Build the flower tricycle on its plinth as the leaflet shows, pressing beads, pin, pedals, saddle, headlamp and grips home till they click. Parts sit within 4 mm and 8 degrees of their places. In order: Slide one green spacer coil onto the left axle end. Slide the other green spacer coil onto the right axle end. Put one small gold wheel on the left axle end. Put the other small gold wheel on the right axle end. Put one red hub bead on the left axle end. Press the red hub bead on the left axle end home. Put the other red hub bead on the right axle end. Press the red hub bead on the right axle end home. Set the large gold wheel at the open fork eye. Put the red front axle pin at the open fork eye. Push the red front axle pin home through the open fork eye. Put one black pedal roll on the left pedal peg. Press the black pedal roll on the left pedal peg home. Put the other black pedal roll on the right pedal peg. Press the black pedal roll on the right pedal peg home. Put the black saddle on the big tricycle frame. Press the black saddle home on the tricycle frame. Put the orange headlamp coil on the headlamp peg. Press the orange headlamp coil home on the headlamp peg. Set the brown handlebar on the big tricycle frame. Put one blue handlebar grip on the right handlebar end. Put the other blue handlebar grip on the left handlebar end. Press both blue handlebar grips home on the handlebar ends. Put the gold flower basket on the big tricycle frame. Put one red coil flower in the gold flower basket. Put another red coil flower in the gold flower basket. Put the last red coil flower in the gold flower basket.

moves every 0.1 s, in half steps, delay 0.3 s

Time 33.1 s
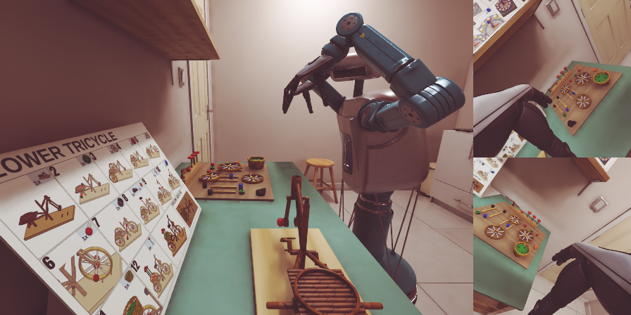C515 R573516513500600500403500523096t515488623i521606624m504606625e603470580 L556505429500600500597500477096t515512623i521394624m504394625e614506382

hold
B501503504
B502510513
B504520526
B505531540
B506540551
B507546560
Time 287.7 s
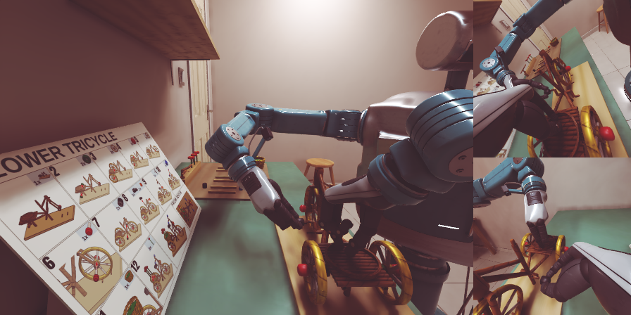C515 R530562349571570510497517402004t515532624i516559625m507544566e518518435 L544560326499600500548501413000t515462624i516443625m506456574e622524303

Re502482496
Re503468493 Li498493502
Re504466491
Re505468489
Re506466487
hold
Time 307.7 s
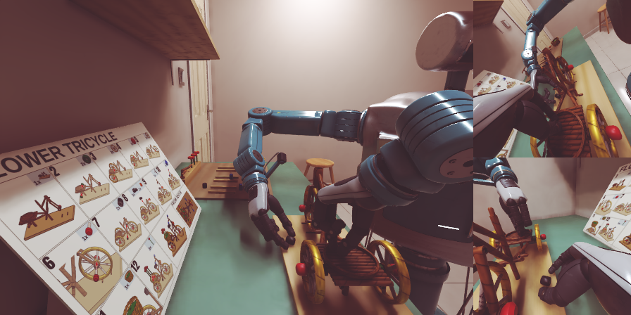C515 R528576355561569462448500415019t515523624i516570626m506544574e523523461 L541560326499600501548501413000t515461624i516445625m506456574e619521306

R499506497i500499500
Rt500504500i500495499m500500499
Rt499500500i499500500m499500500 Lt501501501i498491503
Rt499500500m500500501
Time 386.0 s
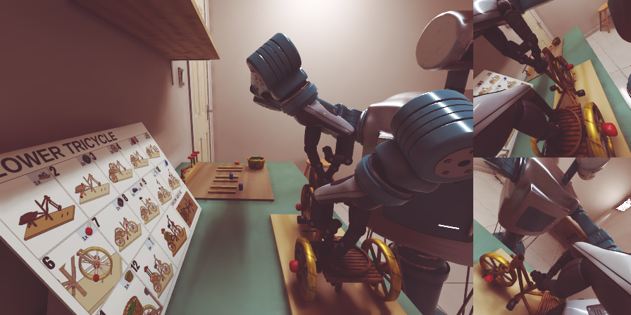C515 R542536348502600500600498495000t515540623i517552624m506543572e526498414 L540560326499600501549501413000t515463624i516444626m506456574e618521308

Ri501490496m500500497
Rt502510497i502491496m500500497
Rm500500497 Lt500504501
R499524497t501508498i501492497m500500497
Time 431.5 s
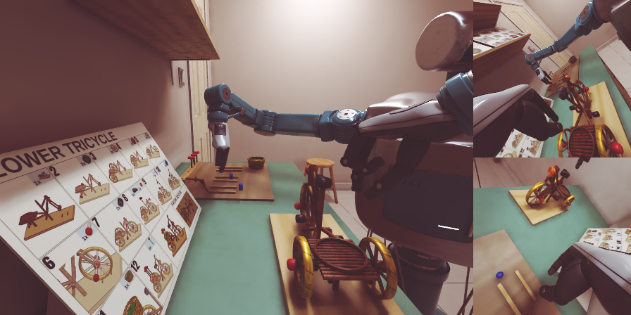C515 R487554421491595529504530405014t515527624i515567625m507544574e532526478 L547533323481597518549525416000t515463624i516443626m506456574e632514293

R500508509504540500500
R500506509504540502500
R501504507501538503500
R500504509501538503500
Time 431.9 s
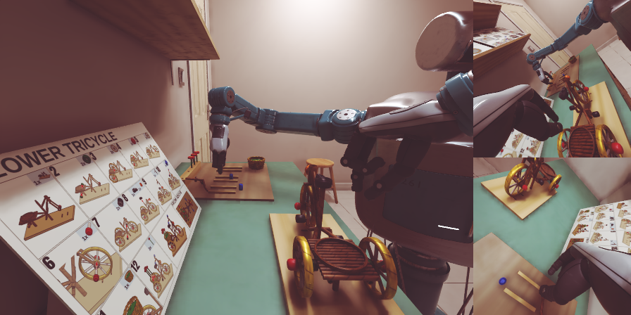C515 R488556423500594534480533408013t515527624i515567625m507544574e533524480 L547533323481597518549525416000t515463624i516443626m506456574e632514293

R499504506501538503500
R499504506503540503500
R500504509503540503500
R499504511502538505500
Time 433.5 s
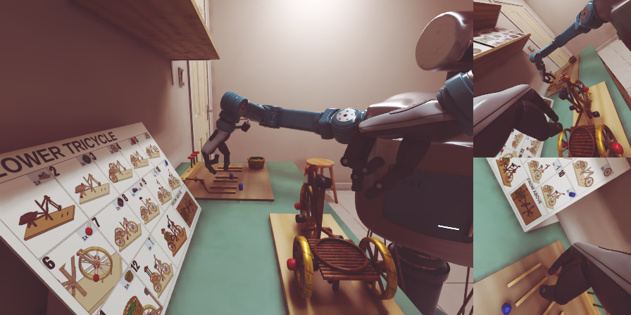C515 R486560430522595522405526482013t515528624i515567625m507544574e537520485 L547533323481597518549525416000t515463624i516443626m506456574e632514293

R490504513493538510500
R488504512493538510500
R488504512495538511500
R488502512495536511500
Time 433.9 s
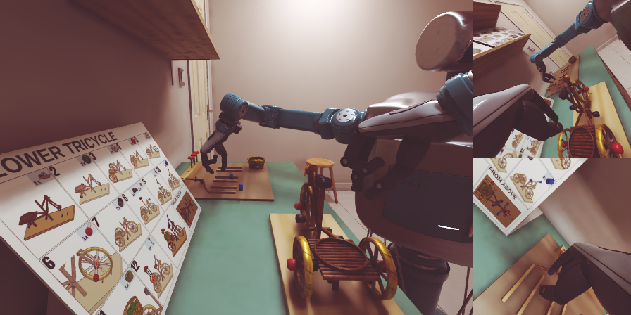C515 R483561432520597512402520509013t515528624i515567625m507544574e537520485 L547533323481597518549525416000t515463624i516443626m506456574e632514293

R491502511494536513500
R490502513493536515500
R490500513492536514500
R489500515493536515500
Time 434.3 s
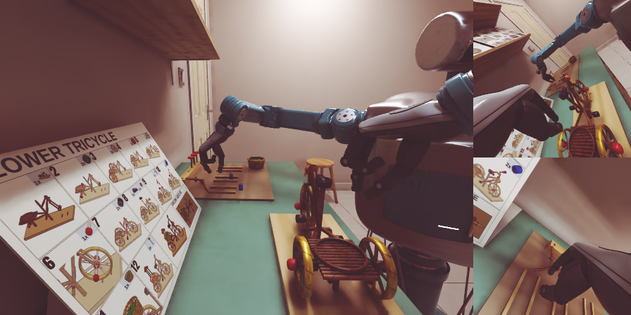C515 R481561434515599503407513535013t515528624i515567625m507544574e537520485 L547533323481597518549525416000t515463624i516443626m506456574e632514293

R489500515493536516500
R489500515493534516500
R491498516493534516500
R492496514493534516500
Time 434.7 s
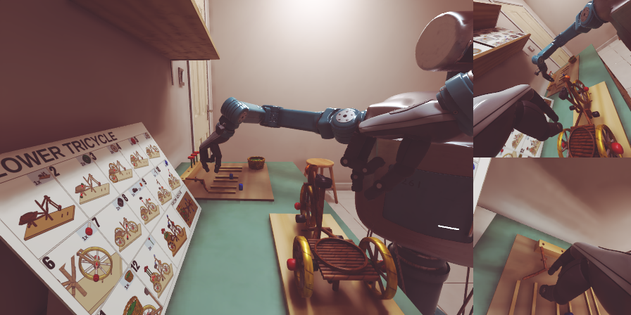C515 R478562436504600494418507558013t515528624i515567625m507544574e538520485 L547533323481597518549525416000t515463624i516443626m506456574e632514293

R490494513492534518500
R489496515492534518500
R491496516492534518500
R492502514493530516500
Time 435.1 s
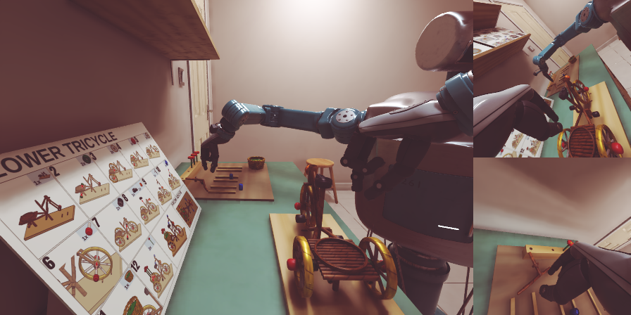C515 R475561439490599489435502576013t515528624i515567625m507544574e538519485 L547533323481597518549525416000t515463624i516443626m506456574e632514293

R493510510493524515500
R495516506496516509500
R498518504498510505500
R499514502
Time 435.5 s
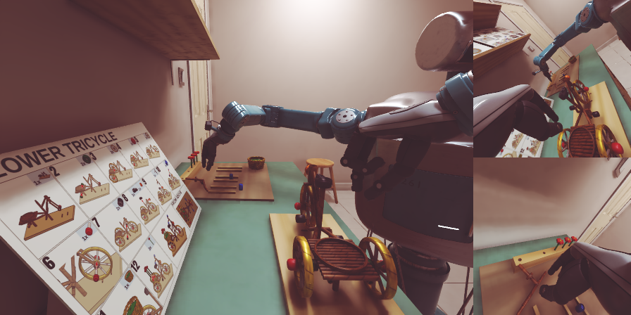C515 R473560442474596488455499589013t515528624i515567625m507544574e538520485 L547533323481597518549525416000t515463624i516443626m506456574e632514293

hold
hold
hold
hold
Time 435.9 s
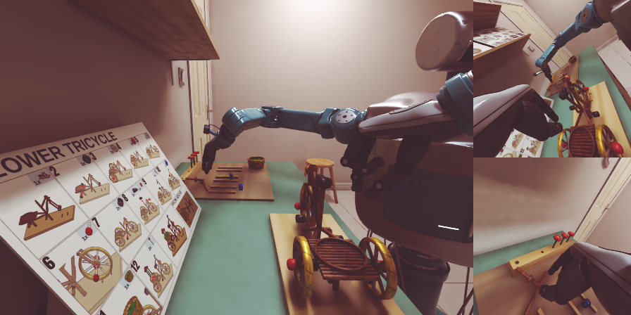C515 R472564443468594488463500593013t515528624i515567625m507544574e538520485 L547533323481597518549525416000t515463624i516443626m506456574e632514293

hold
R496506498
R491512496
R484522493502500501500
R479530493
R483532494
R491528496
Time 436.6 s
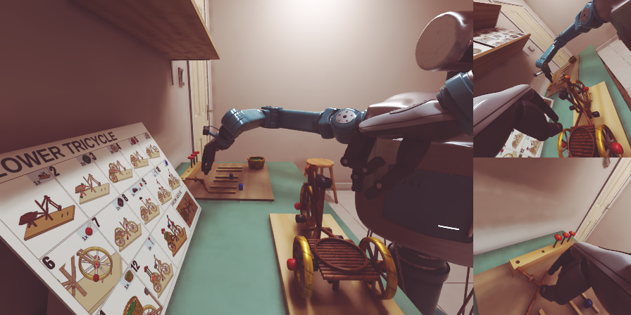C515 R471565443469594488463500593013t515528624i515567625m507544574e537521485 L547533323481597518549525416000t515463624i516443626m506456574e632514293

R496520498
R498512499
hold
hold
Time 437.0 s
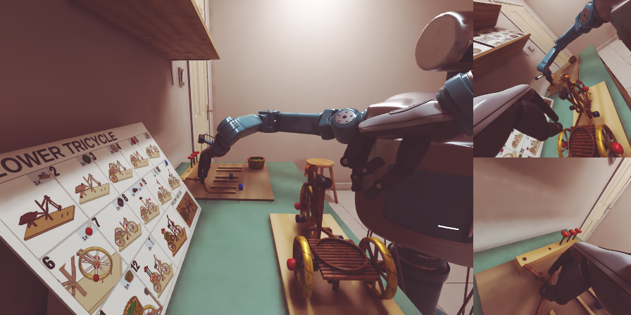C515 R467572442468594489463499593013t515528624i515567625m507544574e535525482 L547533323481597518549525416000t515463624i516443626m506456574e632514293

hold
Rt500504500i500497500
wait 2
Rt500503500i500497500
Rt500503500i500497500
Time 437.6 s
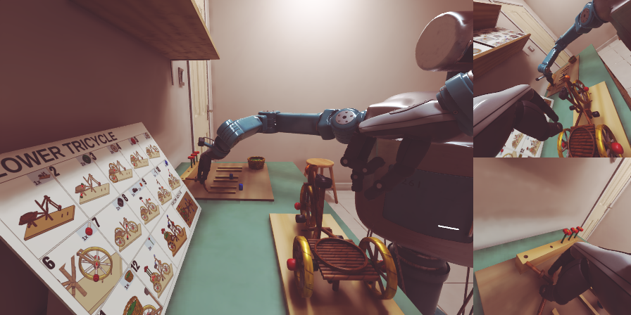C515 R467573442468594488463499593012t515528624i515567625m507544574e535525482 L547533323481597518549525416000t515463624i516443626m506456574e632514293

Ri500497500
Rt500503500i500497500
Rt500503500i500497500
Ri500497500
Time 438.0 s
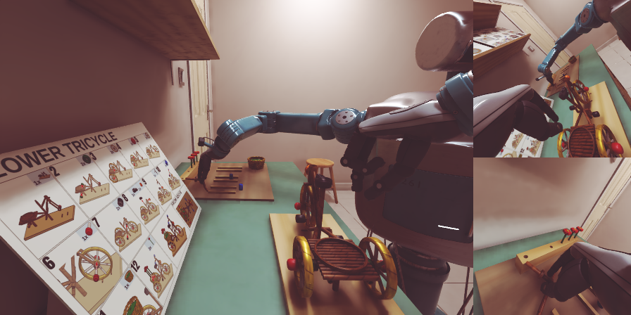C515 R467573442468594488463499593005t515533624i516563625m507544574e535525482 L547533323481597518549525416000t515463624i516443626m506456574e632514293

Rt500503500i501496500
Rt500503500
Rt500503500i501496500
Rt500501500i500499500
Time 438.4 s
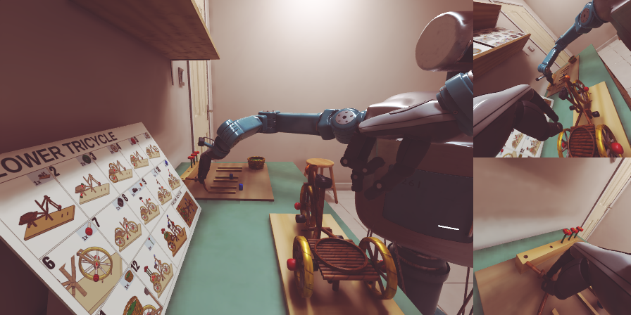C515 R467573442468594488463499593000t515536624i516559626m507544574e535525482 L547533323481597518549525416000t515463624i516443626m506456574e632514293

Rt500505498i500494498m500500499
Rt501510496i501489495m500500497
Rt501512496i502487495
R500498500t501512496m500500497
R500492500m500500497
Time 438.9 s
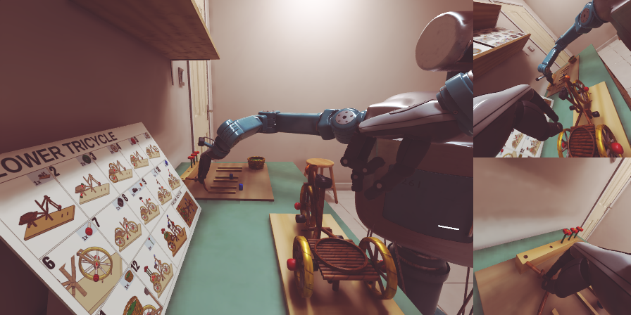C515 R467572442468594488463499593000t515538624i516557625m507544574e535525482 L547533323481597518549525416000t515463624i516443626m506456574e632514293

R500478500m500500497
R500464500m500500497
R500454500499498502500
R500446500501498503500m500500497
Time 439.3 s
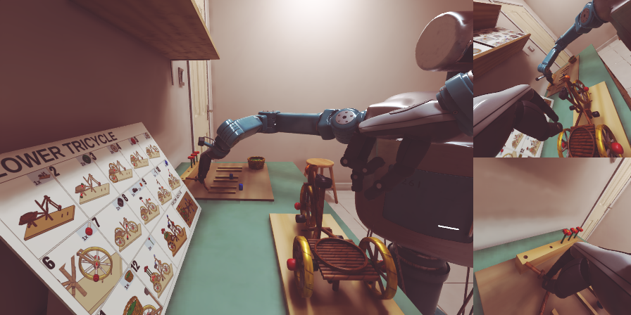C515 R467571442468594489463499593000t515538624i516556625m507544570e535525482 L547533323481597518549525416000t515463624i516443626m506456574e632514293

R501444498501496507500
R501448494502494514500
R502454492505490522500m500500497
R501458489506486529500
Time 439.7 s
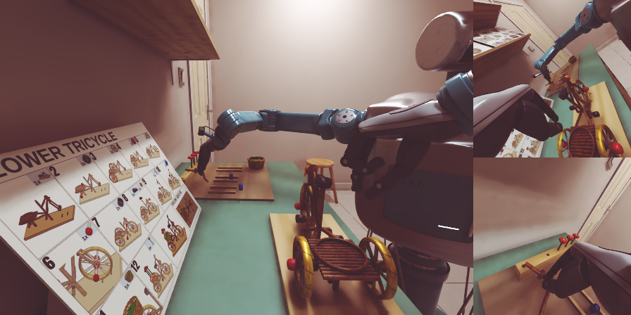C515 R467563442467594488462498593000t515538624i516556625m507544567e535523483 L547533323481597518549525416000t515463624i516443626m506456574e632514293

R501462489507484534500e518484519
R501462487508484536500e519486520
R502462486508484536500
R504462486508484535500
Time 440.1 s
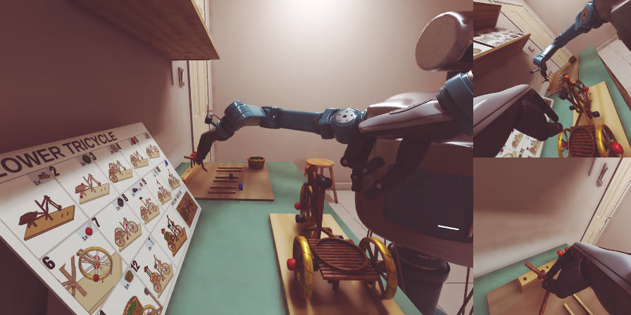C515 R467552440454588489457489589000t515538624i516556625m507544564e537520485 L547533323481597518549525416000t515463624i516443626m506456574e632514293

R507458485508484535500
R507456484508484535500
R508456482510484535500
R507456479510482535500
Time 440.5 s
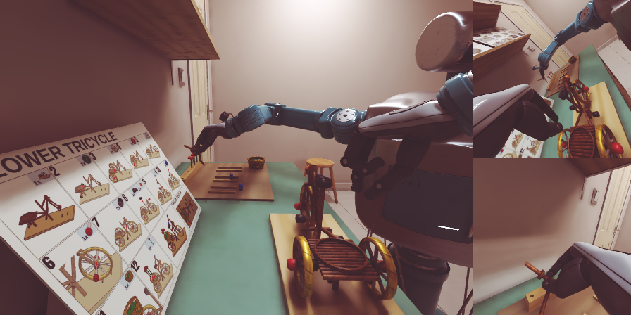C515 R467544437434574487452472583000t515538624i516556625m507544563e541517488 L547534323481597518549525416000t515463624i516443626m506456574e632514293

R509456480510482535500
R512456479511482534500
R513458475511482534500
R516460474511482534500
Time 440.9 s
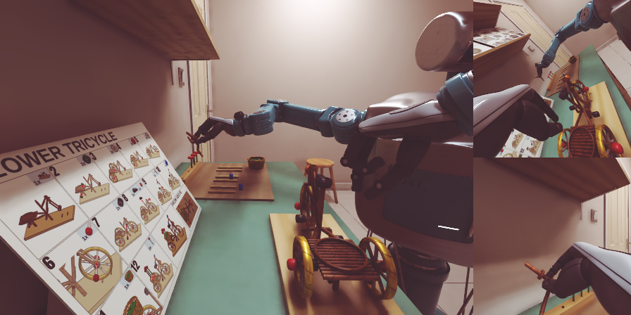C515 R468532433418554482452451573000t515538624i516556625m507544563e545512491 L547533323481597518549525416000t515463624i516443626m506456574e632514293

R516460474512480532500
R519460473514480533500
R521464472514480533500
R522468471512480532500
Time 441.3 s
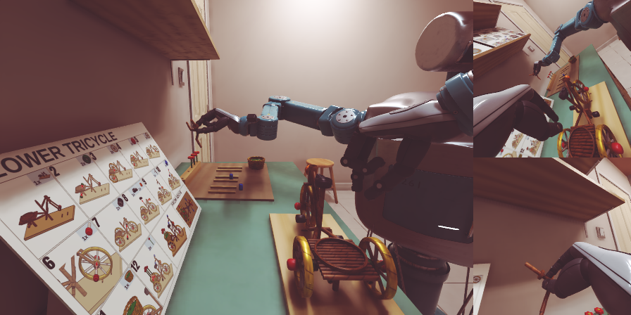C515 R470524428410537475456436563000t515538624i516556625m507544563e546511492 L547533323481597518549525416000t515463624i516443626m506456574e632514293

R525470470511480534500
R528476469511480534500
R530478468512480532500
R530480468512480532500
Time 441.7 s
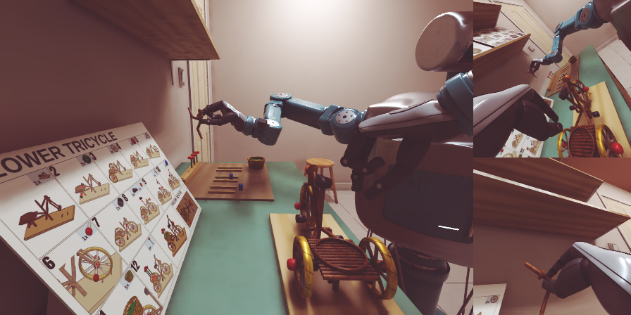C515 R475515422408519465465421551000t515538624i516556625m507544563e548508492 L547533323481597518549525416000t515463624i516443626m506456574e632514293

R530482468513480534500
R529486469513482534500
R529490471511482534500
R528492473510482535500
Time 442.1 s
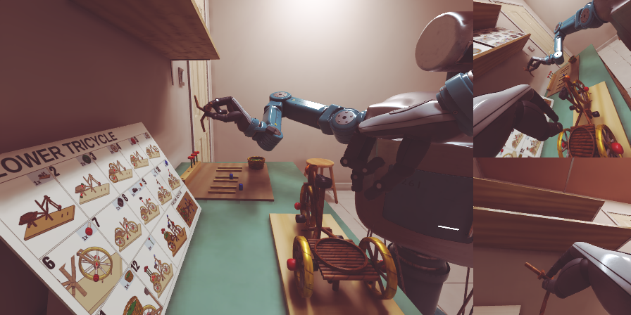C515 R481509414412501453478411539000t515538624i516556625m507544563e548508492 L547533323481597518549525416000t515463624i516443626m506456574e632514293

R527496475510484535500
R528500478510484535500
R527500479510484535500t503512496i502489496m500501499
R525500479510484535500
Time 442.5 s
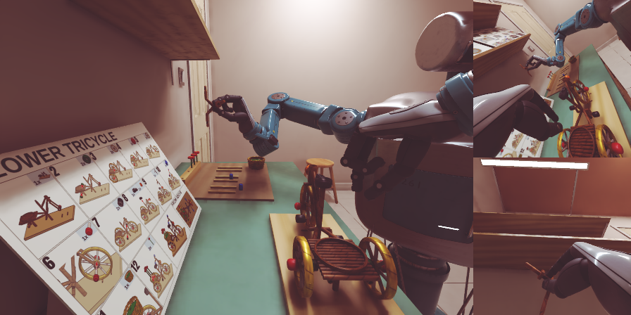C515 R488506408421484441498404529000t515538624i516556625m507544563e546509491 L547533323481597518549525416000t515463624i516443626m506456574e632514293

R526500477510484535500
R526500477510484535500
R526500477512486536500
R529500476512486536500
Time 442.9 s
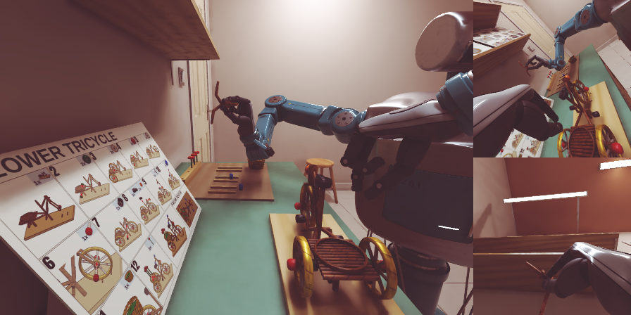C515 R494506403434470431520405523000t516538624i517556625m507545563e543512489 L547533323481597518549525416000t515463624i516443626m506456574e632514293

R534502474513486534500
R537504471513488534500
R541506468512490536500
R544506467512492536500
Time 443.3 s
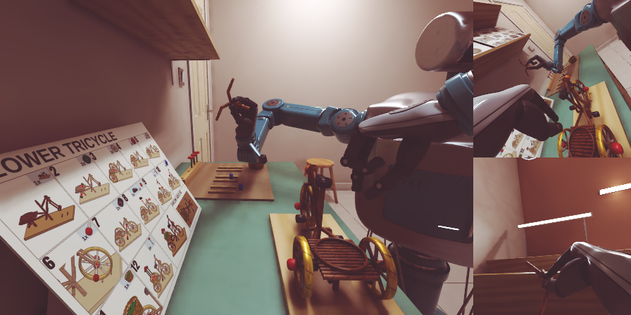C515 R500505397451461422542411518000t516538624i517556625m507545562e541516488 L547533323481597518549525416000t515463624i516443626m506456574e632514293

R546506466514492537500
R545506468514492537500
R544508467516492536500
R543508469517494534500
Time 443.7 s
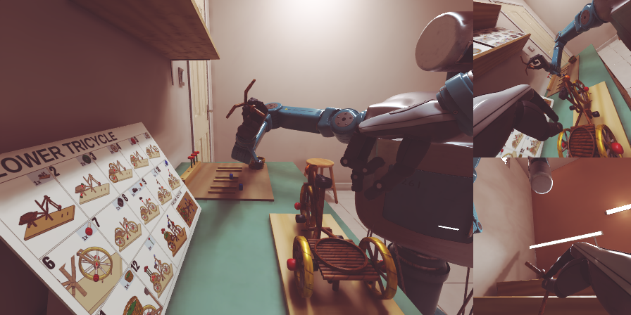C515 R509507390468458415562423514000t516538624i517556625m507545562e539519486 L547534323481597518549525416000t515463624i516443626m506456574e632514293

R545508470519494535500
R544510472522496534500
R542510471522496534500
R544508472522496534500
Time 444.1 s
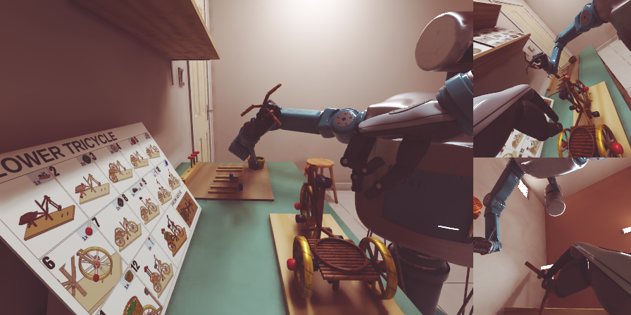C515 R521508382484462409582443509000t516538624i517556625m507545562e537521485 L547533323481597518549525416000t515463624i516443626m506456574e632514293

R541508473523498532500
R539506476525500531500
R536506479526500530500e504480502
R532504482525502527500e507452499
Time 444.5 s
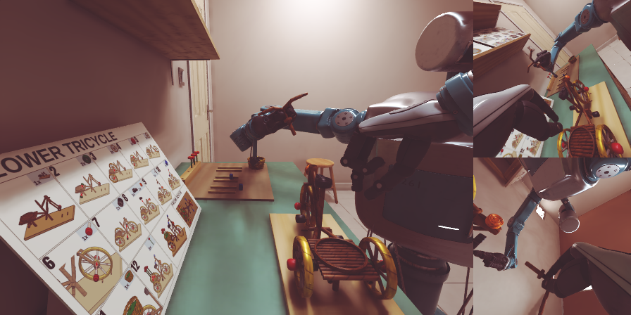C515 R529511377494473404592462505000t516538624i517556625m507545562e538520485 L547533323481597518549525416000t515463624i516443626m506456574e632514293

R530508483527502523500e511428496
R532514482527502523500e513420491
R530520483523502522500e513428486
R521532488519500517500e509442484
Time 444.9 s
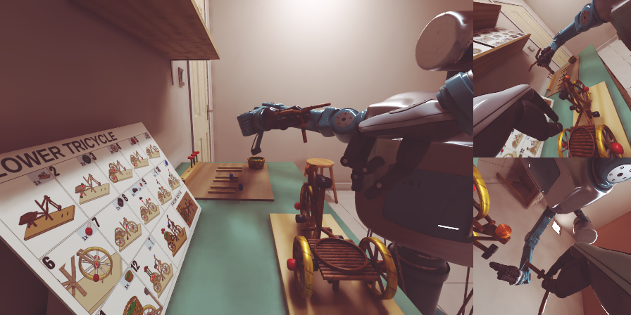C515 R537512372497489401598482499000t516538624i517556625m507545562e539515485 L547533323481597518549525416000t515463624i516443626m506456574e632513293

R512538492512500512500e505460485
R506534496e501478489
R503526499e499492493
R500514500e499498497
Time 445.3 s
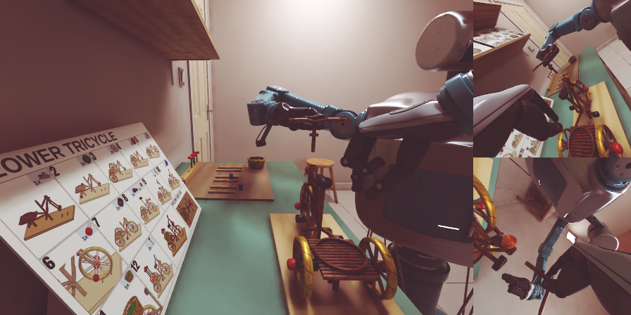C515 R543518368496506400600497496000t516538624i517556625m507545562e541500483 L547534323481597518549525416000t515463624i516443626m506456574e632514293

hold
R500498500502500501500
hold
R500500500
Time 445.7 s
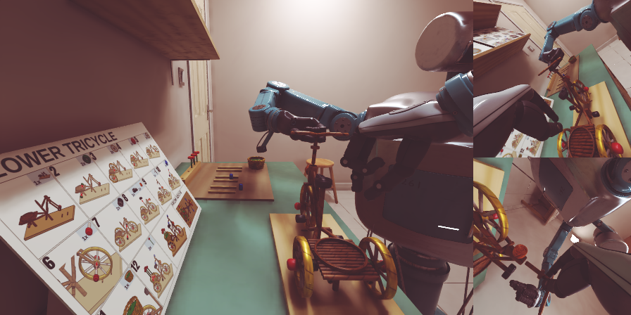C515 R543523368496508400600500496000t516538624i517556625m507545562e541497481 L547534323481597518549525416000t515463624i516443626m506456574e632514293

hold
hold
R498502499499498497500
R496504500498496495500e492502490
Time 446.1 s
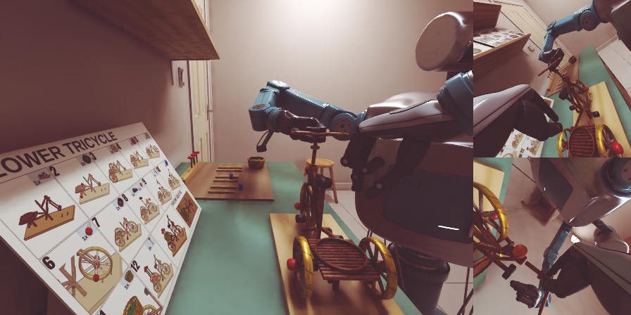C515 R543523368496509400600500496000t516538624i517556625m507545562e541497481 L547533323481597518549525416000t515463624i516443626m506456574e632514293

R494506499499494493500
R498506499498494495500e491498487
R498508499
R500508500e500488491
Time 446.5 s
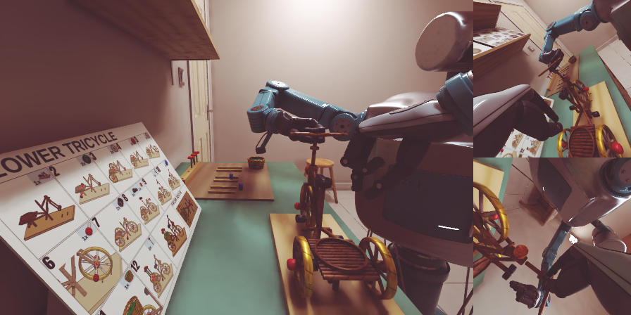C515 R543524368498508400600498498000t516538624i517556625m507545562e540497480 L547533323481597518549525416000t515463624i516443626m506456574e632514293

R500506500e502484492
R500506500e502486492
hold
R500502500
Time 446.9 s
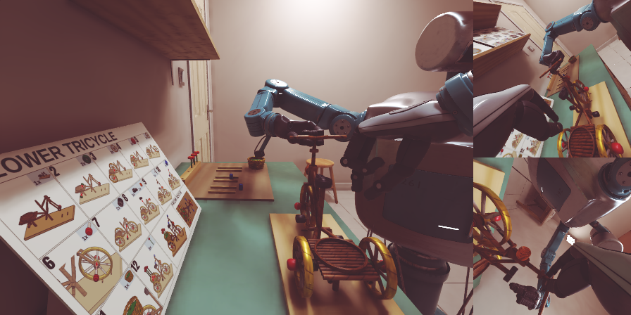C515 R543525368500507400600496500000t516538624i517556625m507545562e539496478 L547534323481597518549525416000t515463624i516443626m506456574e632514293

hold
hold
R500504500
R500512500e499492493
R500518500e496490489
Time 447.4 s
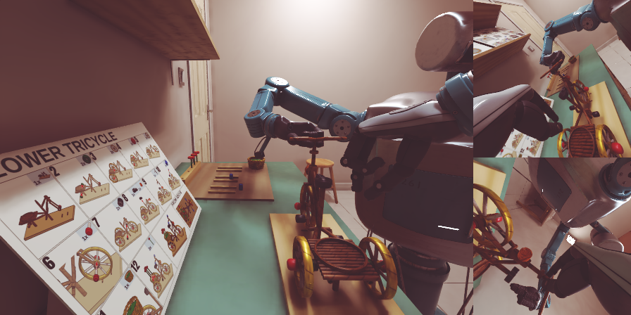C515 R543526368500507400600496500000t516538624i517556625m507545562e539494477 L547533323481597518549525416000t515463624i516443626m506456574e632514293

R500522500e494494489
R500524500e493498490
R500524500e494498489
R500516500e496494489
